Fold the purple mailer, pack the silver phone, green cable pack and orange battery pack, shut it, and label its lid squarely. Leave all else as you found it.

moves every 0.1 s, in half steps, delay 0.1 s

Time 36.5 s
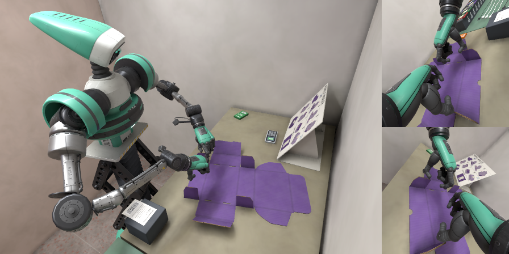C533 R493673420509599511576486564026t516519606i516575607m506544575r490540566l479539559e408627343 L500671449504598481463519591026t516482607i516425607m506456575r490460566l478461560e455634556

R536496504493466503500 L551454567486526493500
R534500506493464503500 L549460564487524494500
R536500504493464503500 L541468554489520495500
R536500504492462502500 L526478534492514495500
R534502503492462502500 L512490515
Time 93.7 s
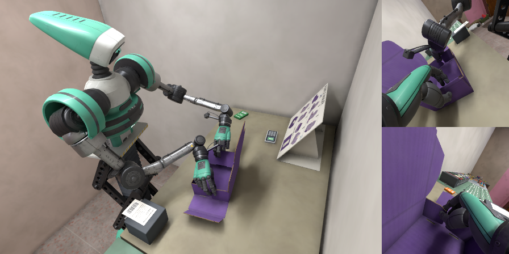C533 R507686405527588460483464408000t525548620i522558627m502550624r490543556l479543550e428651401 L517682459492596473530528591023t515469623i524432625m506431624r490460562l479460556e468635544

L499510487530502491500t500497500i500503500
L499510487530502491500t500497499m500501500
L499510490530502491500t500495499i500503500m500502500
L500510493522500493500t500493498i499503500m500503500
L501512498507500497500t501491498
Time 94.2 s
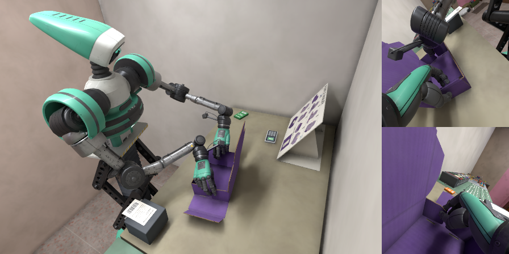C533 R507686405528587460483464408000t525548620i522558627m502550624r490543556l479543550e428651401 L517683459500600497532503595021t515469624i524434625m506433624r490460562l479460556e472633542

L502512504497500501500t501489497i499504499m500503499r500499499
L506512506495500504500t501488497l500500499e498498506
L506512506495500504500i500505499m500504499
L504512508496500502500t501489497i500507499m500505499r500500499
L503512507494500501500t501489497i499508498m500506498
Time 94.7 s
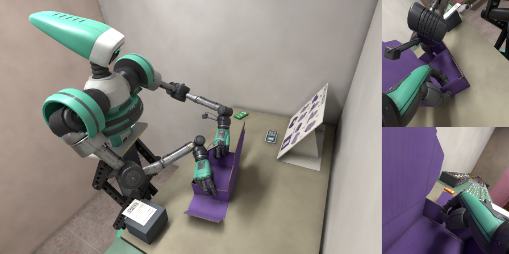C533 R507686404528587460483464408000t525548620i522558627m502550624r490543556l479543550e428651401 L518684459500600498532502595018t516466623i523434625m506433624r490459561l479460556e473632542

L503512507496500502500i499509498m500508498
R498520496 L504512505496500502500t501489496i498510497m500508497l500500499
R496522495
Lt501488496i498512497m500509497r500499499
Lt501487496m500510497l501499499
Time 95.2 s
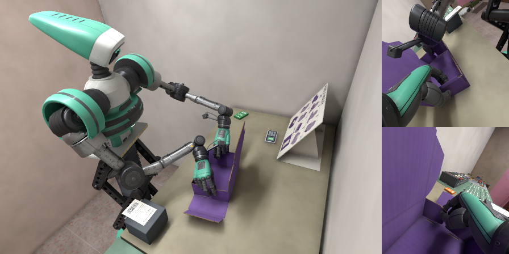C533 R507686404528587460483464408000t525548620i522558627m502550624r490543556l479543550e428651401 L518684460499600494532506594016t516464622i523434625m506433624r490459561l478460555e472632543

Lt501486495i499512496m499510496r500499499
hold
Lt502484495i499513496m499511496r500500499
Lt502483494i498514496m500511496
hold
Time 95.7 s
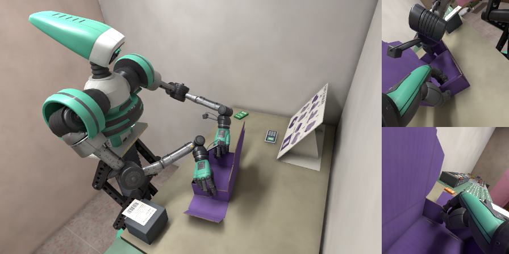C533 R507686404528588460483464408000t525548620i522558627m502550624r490543556l479543550e427651401 L518684460499600494532506594015t515464622i524434625m506434624r490458560l479459554e472632543

L502510504502500501500t502486495i498511497m500509496r500500499l500500499
Lt500496499i500504499m500503499l500500499
L503510502504500501500t500501501i500502500m500501500r500502507l500502506
Lt501487496i499510498m500509498r500501505l500501505
Lt503473488i498517495m499516494r500500501l500500501
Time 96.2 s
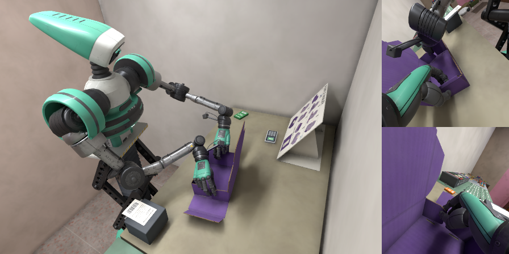C533 R507686404528588460483464408000t525548620i522558627m502550624r490543556l479543550e427651401 L518685460499600496532504594017t515465623i524433625m506433625r490460562l479461556e472632543

Lt504468484i497519493m499517493r500500497l501499498
Lt504468484i497519493m499517493r500500497l501499498
Lt505471485m500516493r500500497l501499498
R496522495 Ll500500498
Li498518493r500499497l500500498
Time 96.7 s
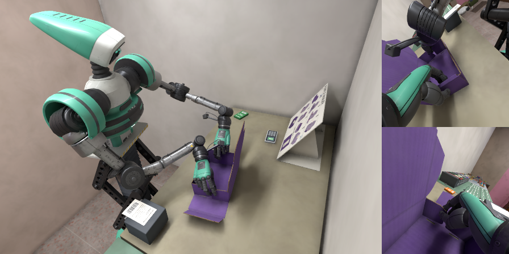C533 R507686404528587460483464408000t525548620i522558627m502550624r490543556l478543551e427651401 L518685461499600497532504595008t515460622i523437625m507436624r490459560l479459554e472632543

Ll500500498
hold
L500508500494500501500t503477489i498515495m498514494r499499498l500499498
L501514503484500506500t503481492i498513496m498512495
L502520504481500507500t502484493i498512496m499511496
L502524501487500506500t503486494i499511496m500510496r500499499
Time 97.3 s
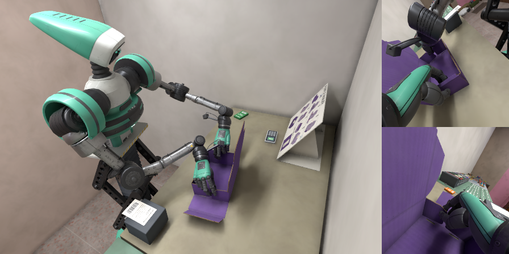C533 R507686404528587460483464408000t525548620i522558627m502550624r490543556l478543551e427651401 L518685461498600492532508594008t515459622i523436625m506436624r490458556l478459551e471633544

L500526500499500502500t502488496i499511497
L501528498506500502500i499509497m499508497
L501530498510500499500t502489496
L500530500510500499500i499508498
R496522495498502499500 L500532500512500500500t501489496i499507498m500506498
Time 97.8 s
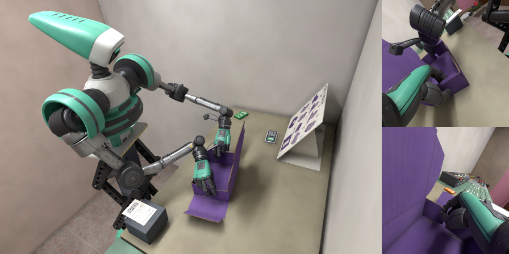C533 R507686404528587460483464408000t525548620i522558627m502550624r490543556l478543551e428651401 L518686460498599489533511594008t516460622i524438624m506437624r490457555l478458551e471633543

L500530500512498500500
L498530499511498502500
R497522498 L500530500t501490497
Li499504499
hold
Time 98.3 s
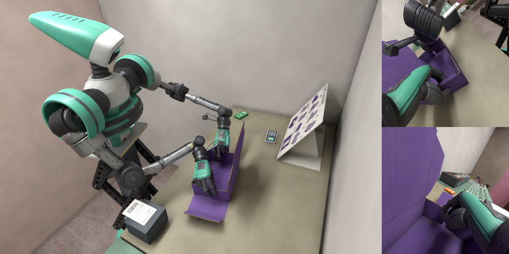C533 R507686404528587460483464408000t525548620i522558627m502550624r490543556l478543550e428651401 L518686460502600496533504594005t516460622i523441624m506440623r490457554l478458551e472633543

hold
L500528500
hold
hold
hold
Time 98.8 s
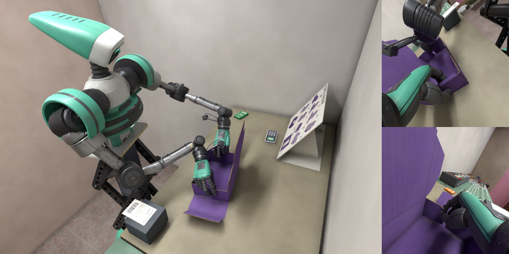C533 R507686404528587460483464408000t525548620i522558627m502550624r490543556l478543550e428651401 L518686460502600496533504594005t516461622i523441624m506440623r490457554l478458551e472633543

hold
L500530500t501492497i500502499m500501499
L500532500t501495499i500501500m500500499
L500532500507500504500t500496499i500499500m500499500
L500532500513500502500t500497499
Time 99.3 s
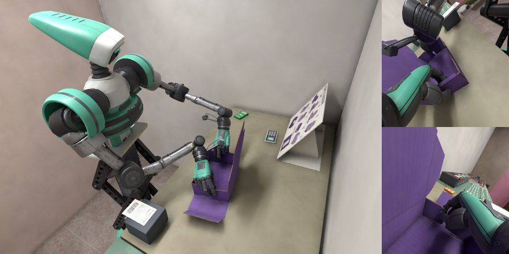C533 R507686404528587460483464408000t525548620i522558627m502550624r490543556l478542551e428651401 L518687460502600496533504594006t516461622i523441624m506440623r490457554l478458551e472633543

L498534499518498502500t500497499m500499501
L498534499518498502500m500499501
L499536502517498504500t500497500i500499501m500499501
L499534502515500503500t500497499m500499500
Lr500500503
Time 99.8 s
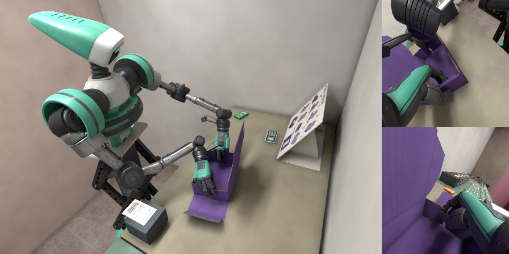C533 R507686404528587460483464408000t525548620i522558627m502550624r490543556l478542551e428651401 L518688459506600506533492594010t515464623i523440624m506438624r490457553l478458551e473632541

Lr500500504l500500501
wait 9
L499530509r499500505
L499532509
L499534509
Lr500500505
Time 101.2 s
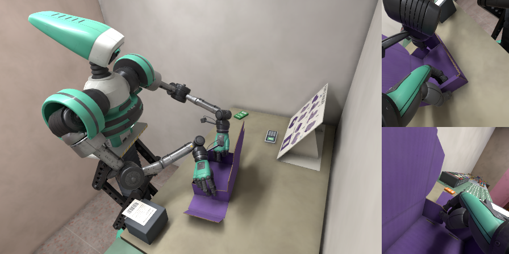C533 R507686404528587460483464408000t525548620i522558627m502550624r490543556l478542551e427651401 L518689459508599509533489594012t515466623i523439625m506438624r490458552l478458551e474632540

hold
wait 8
L501518510501498510500
L501504510497498512500t500496500i500499500m500499501l501500501
L501498510490498512500t500497500m500498501r500500505l501501501
L502494508483498511500m500499501r500501505l501501502
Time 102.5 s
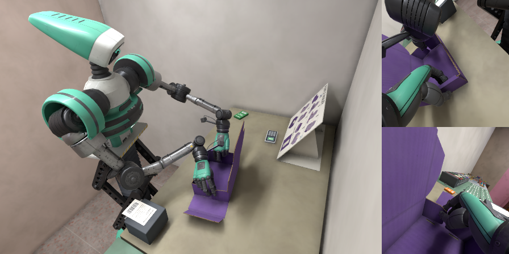C533 R507686404528587460483464408000t525548620i522558627m502550624r490543556l478542551e427651401 L518688459506599509533490594012t515465623i523439625m506438624r490457554l478458552e474632541

L502494508482498510500m500501500
L503496507485498509500m500501500r500502503l501500502
L502498504488500507500
L502500501492500504500l501501501
L503502499r500500501l500501501
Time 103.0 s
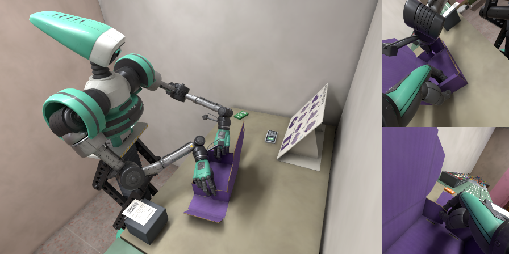C533 R507686404528587460483464408000t525548620i522558627m502550624r490543556l478543551e427651401 L518686461500600497533503594011t515463623i523438625m506437625r490459560l479459554e472633543

Lr500500501
Lt500501500
L501502498499500502500l501500501
hold
Lr500500501
hold
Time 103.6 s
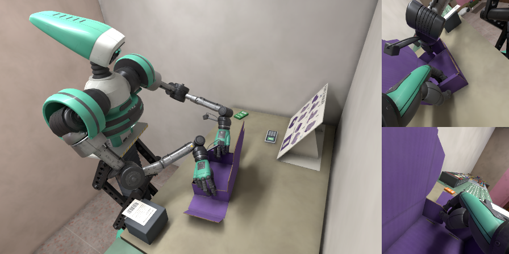C533 R507686404528587460483464409000t525548620i522558627m502550624r490543556l478543551e427651401 L518686461499600495533505594011t515464623i523438625m506437625r490459561l479460556e471633543

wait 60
Lt500503500i500498500m500498500r500500502l500500501
Lt500508501i501495501m500495501l500500502
Lt500511501i501493501m500494501l500501503
Lr500500502l500500502
Lr500500503l500500502
Lr500500503
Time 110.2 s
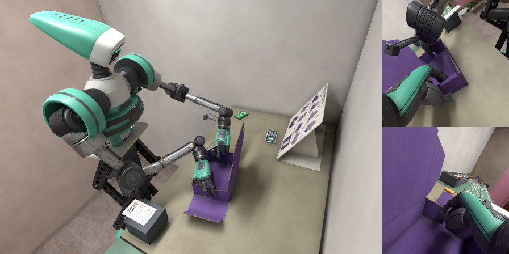C533 R507686404528587460483464409000t525548620i522558627m502550624r490543556l478543551e427651401 L518686461499600495533506594027t515474624i524431626m506432626r490459563l478461559e471633543

Lr500500504
Lr500501504
Lr500501504
hold
hold
R499518494504502508500t496516492i498482493m503491495e495504516
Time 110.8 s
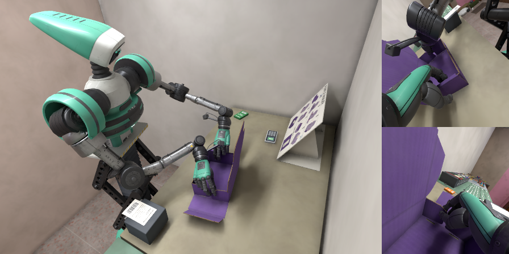C533 R507686404528587460483464409000t525548620i522558627m502550624r490543556l478543551e427651401 L518686461499600494533506594030t515475624i524431626m506431626r490461566l478461560e471633543

R502508494506502516500t499505498i500495499m501498499e493504529
R502506494505502515500t500499500i500501500m499500500e495502526 Lr499499502
Rt499498500m499502500
Rt499498500i499500499m498504501
Rt499497500i499501499m499504500 Lr500499502
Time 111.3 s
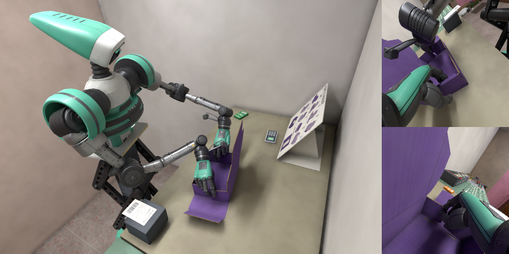C533 R507686404520591462485465408000t526547620i522561628m502550624r490543556l478542551e427652405 L518686461499600494533506594030t515475624i524431626m506431626r490461566l478461560e471633543

Rt496490502i500507499m500509501r500499502l500499501
Rt492480503i501510498m500513501r500499504l501498505 Lr500498502
Rt492484503i501506499m502512501l501497505
Rt494490502i501502499m503508501r500498507l501498505
Ri501499500r500498507l500500503
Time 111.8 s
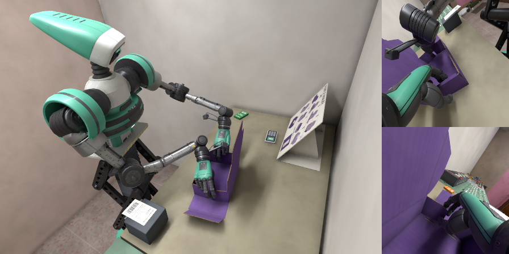C533 R507687404520590462485465408021t519530623i523569625m502564625r490542560l479540555e427652405 L518686460499600494533506594030t515475624i524431626m506431626r490460566l478461560e471633543

R502500501t498498501m503501500r500500506l500500503 Lr501500501
R502492501i501499500r500500506e497502508 L501498498
R502482504i500499500e493502514 L500490500
R499468504r500499500l500500501e489504524 L502480501r500500501
R497456505500498500500t499498500i500502500m501503500r500500498e487504523 L502470501r500500499
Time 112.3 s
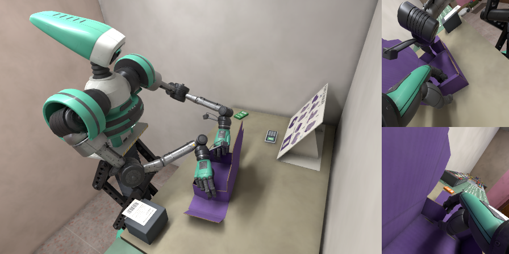C533 R507685404520591462485465408026t516526625i524568625m506567625r490540569l479539559e426652407 L518685460498600495533505594030t515475624i524431626m506431626r491459567l478461560e472633543

R496450499500486500500i500502500e484508492 L500464500
R496448492500472500500r500500498e480512454 L498460499
R492448480501456506500e463516433 L499460497
R487450470504444512500e452518428 L499460497
R483458457507440519500e446512419 L501458498
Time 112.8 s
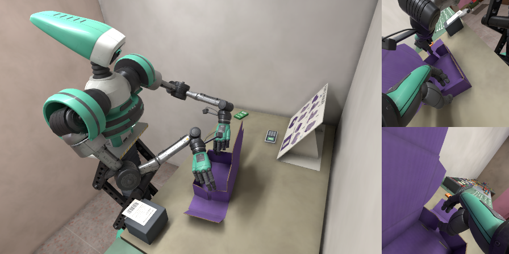C533 R506673404525591467502465406030t515524625i524569625m507570625r490540566l478539559e421654402 L518677461498600495533505594030t515475624i524431626m506431626r491459566l478461560e473630545

R480472451508440524500e449504414 L498462496
R479478448508440527500e452496413 L500466488500498500500
R478480450508440527500e455490415 L500474478t500502500i500498500m500498500
R480482451505440525500e457484416 L498482470500496500500t500505500i500495500m500494500
R484486456505438522500e456476421 L496490462503494499500t500505500
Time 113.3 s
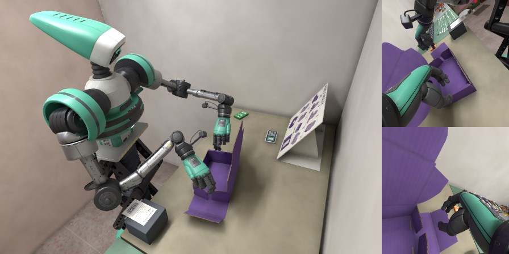C533 R501666393518597485555477420031t515524625i524569625m507570625r490540566l478539559e409655381 L518668458499600495532505595030t515476624i524430626m506431626r491459566l478461560e475628544

R486492462504436519500e454472424 L496498452503494499500
R488496468503436514500e455466427 L496506447503494499500
R492502473501434510500 L497518450501492498500
R494504477502434508500 L497524457501492498500
R494504477502434508500 L496532466501492498500
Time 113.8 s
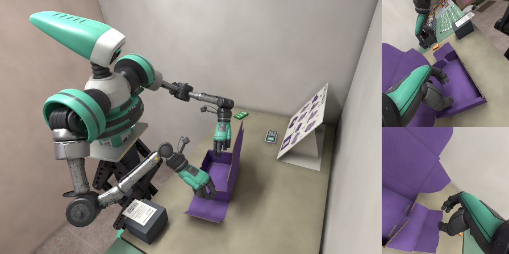C533 R497664385509599494591489461031t515524625i524569625m507570625r490540566l478539559e398648362 L517668447499600497527503596040t515480624i524426626m506425626r491459566l478461560e478630537

R494504477502434508500 L496540473503492499500
R493504478502434508500 L498550484503492499500
R494506480502432508500 L500556493501494498500
R494506480503432507500 L500558500500494500500
R494506480504434505500 L500556500500496500500
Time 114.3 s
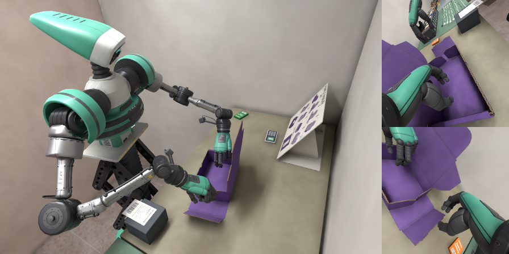C533 R495665380504600498598496517031t515524625i524569625m507570625r490540566l478539559e392635348 L517679441500600499520501598040t515480624i524426626m506425626r491459566l478461560e477634533

R492512480508436503500 L500550500
R489520483512436496500 L500544500501498498500
R484530487518440488500 L499536502
R481536490525442480500e490518515 L499530502
R479540491529444478500e499530523 L500522500
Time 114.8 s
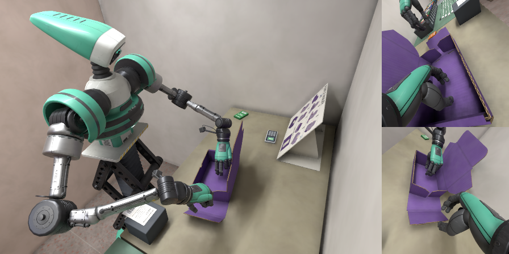C533 R493668375505600507575491565031t515524625i524569625m507570625r490540566l478539559e392629343 L517691441500600499518501598040t515480624i524426626m506425626r491459566l478461560e474638531

R481540492529446478500e515534529 L500516500
R486536493525454480500 L500514500
R489528495520462484500 L501518503i499499500
R495516497511478491500
Li499498500
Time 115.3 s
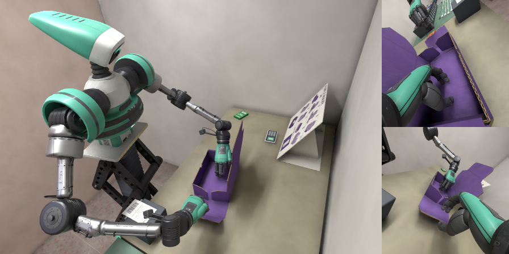C533 R489677374514593533539464585031t515524625i524569625m507570625r490540566l478539559e395636349 L517693441500600499518501598040t515481624i524427625m506425626r491459566l478461560e474638530

hold
hold
Lm500500499
Lt501499500i500498500
R502498501
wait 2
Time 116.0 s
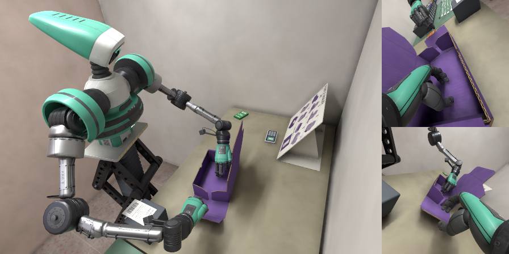C533 R488677374514593535536462585031t515524625i524569625m507570625r490540566l478539559e395637349 L517693441500600499518501598040t515481624i524426625m506425625r491459566l478461560e474638530

R503500499 Lt500494500i500502500m500502500r499500499l501500499
Lt501489499i499505500m500504500r499500497l501500497
Lt501485497i499507499m500506499
R505500511 Lt501487498m500504499r500500497l501500497
R508498527 L499516502t500496499i500504500m500501500r500500497l501500497
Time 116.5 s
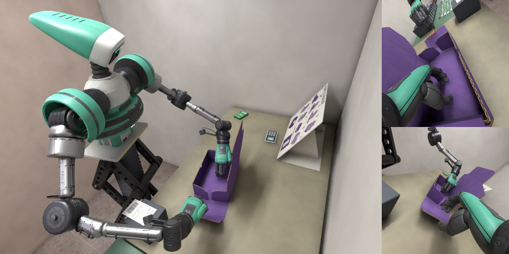C533 R488677374514593535536462585031t515524625i524569625m507570625r490540566l478539559e395637349 L517694441500600499518501598028t516471623i523427625m506430624r490460564l479461557e474638530

R511502548 L502514504t499512502i500498501m500495501r500500502l500500502
R514512562 Lt499514502i500496501r500500502l500500502
R513516557 Lt499515502i500495501m500496501r500499503l500501502
R508512532 L501514506t499515502i500495501r500500502l500500502
Lt499515502i500495501
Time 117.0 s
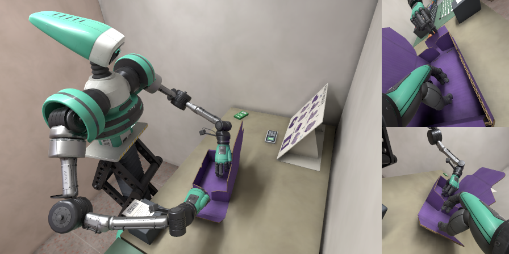C533 R491679386514593535536462585031t515524625i524569625m507570625r490540566l478539559e396640352 L517694440500600498518502598033t516475623i524428625m506426625r490459565l479461558e474638530

Lt499514502i500495502
L503500499500500500500t499513502i500495502
Li500495501
R502500501
Lt500495500i500497500
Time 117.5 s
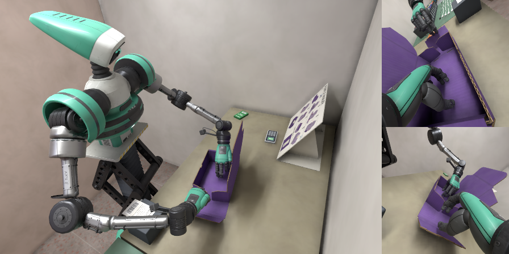C533 R491679386514593535536462585031t515524625i524569625m507570625r490540566l478539559e396640353 L517693440500600498518502598049t515489625i524424626m506426625r490460566l479461560e474638530

Lt500493499i500500499
L497504501t500492499i500502499
R501498498 L498510503t501492499
R501494498 L495518504t501492499i500502500
R503506514 L495520504501500503500t501492499
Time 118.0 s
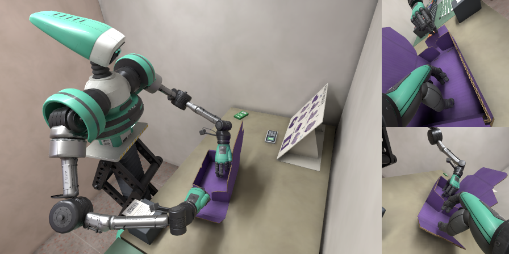C533 R491679386514593535536462585031t515524625i524569625m507570625r490540566l478539559e396640353 L517693441501600499518501598045t514485625i524424625m506426625r490460566l479461560e474638530

R507526536 Lt501492499
R508542546 L496520502t502491499
R506540538 Lt502490499i501502500
R514526533498496499500
R526512536498492499500 Lt502492500
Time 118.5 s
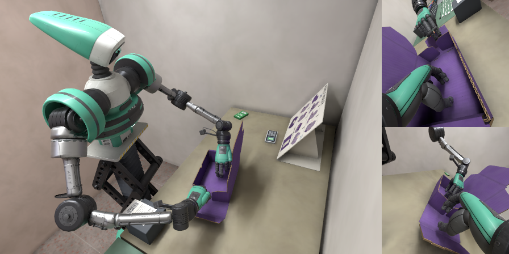C533 R492686394514593535536462585031t515524625i524569625m507570625r490540566l478539559e397643356 L517693441500600499518501598041t514481624i523425625m506426625r490460566l479461560e474638530

R534500539497490501500
R531498540493488503500 Lt502495500i501502500
R524496540489486505500 Lt502495500
R516494542488484504500 Lt502496500i500503500
R509494542485486505500
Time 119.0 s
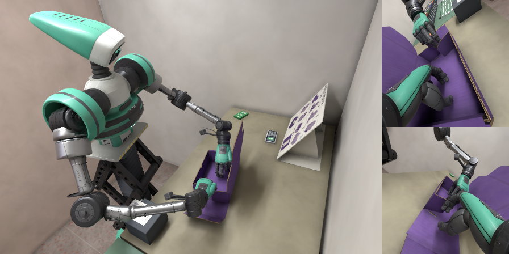C533 R498686404509595531527468591031t515524625i524569625m507570625r490540566l478539559e407644360 L517693441500600499518501598039t515479624i524425625m506426625r490460566l479461560e474638530

R500496543486488503500
R494496539486490503500 Lt502497500
R489498536489490502500
R491498525 Lt502497501i500503501
R493500514497496501500
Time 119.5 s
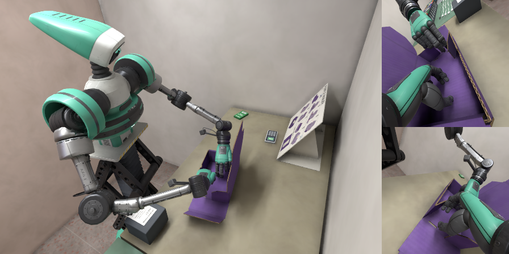C533 R496686413504598521518479596030t515524625i524569625m507570625r490540566l478539559e413644361 L517693440500600499518501598039t515479624i524425625m506426625r490460566l479461560e474638530

R499500490502502501500
R506500461504506501500 Lt503498500
R506494432508510498500 Li500502499
R498486415509512497500
R485472406512514496500
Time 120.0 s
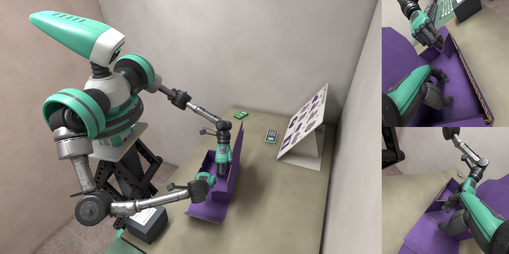C533 R496685405506597524522476594030t515524625i523569625m507570625r490540566l478539559e411643360 L517693440500600499518501598039t515479625i524426626m506426625r490460566l479461560e474638530

R476460405512514496500 Lt503499500
R472460405511514498500
R473472403511514498500 Li500501500
R476488412511512498500 Lt503500500
R479500426508510498500 Li500501500
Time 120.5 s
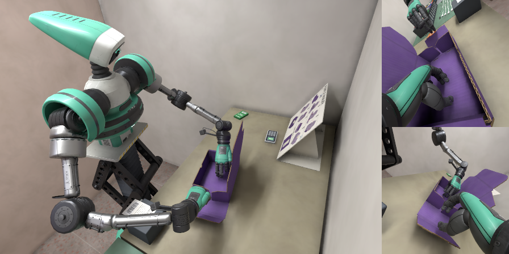C533 R491676382513594532532465588031t515524625i524569625m507570625r490540566l478539559e399638351 L517693440500600499518501598038t515480624i524427625m506426625r490460566l479461560e474638530

R488506453504506501500 Li500499500
R494504480 Li500499500
hold
Lt503500501
R503500499500500500500
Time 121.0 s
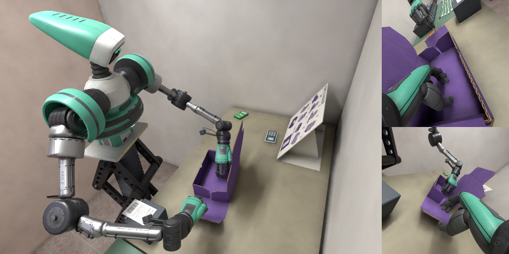C533 R488677374514593535535463586031t515524625i524569625m507570625r490540566l478539559e395637350 L517693440500600499518501598039t515480624i524427625m506425625r490460566l479461560e474638530

R504504501 Li500499501
R505512503 L496520502t503501501i500498501
R506524509 L497520501499502502500
R507534512
R506538513 Lt504501500
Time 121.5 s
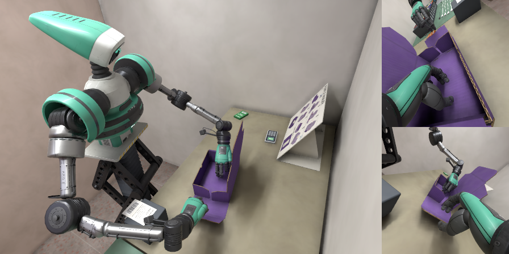C533 R489680375514593535535463586031t515524625i524569625m507570625r490540566l478539559e396638350 L517693440500600499519501598039t515480625i524428625m506425625r490460566l479461560e474638529

R507536512 Li500496500
R504528508
R504514505 L498520503t503501501
Li500495501
hold
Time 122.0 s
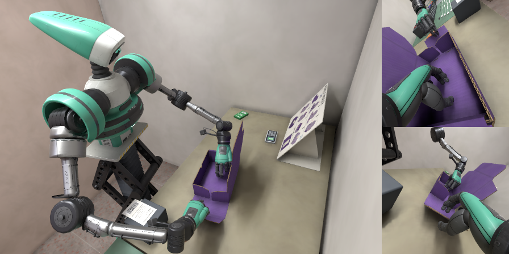C533 R489686377514593535535463586031t515524625i524569625m507570625r490540566l478539559e397640353 L517693440500600499519501598040t516480624i524426625m506425625r490460566l479461560e474638529

Rt500505500i500497500m500497500
Rt500506500i500496500m500496500
Rt500506500i500495500m500496500
Rt500505500i500495500m500496500 Lt502502500
Rt500505500i500495500m500496500
Rt500505500i500495500m500496500 Li501496500
